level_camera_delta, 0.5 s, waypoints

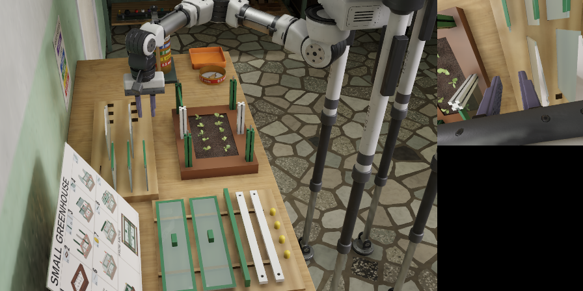R -200 851 1266, 0 100 0, -99 0 -15, 26. Base. Camera 1013, 1 61 79, 100 -1 0

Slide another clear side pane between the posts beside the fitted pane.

R415527375500500500500 B500500500
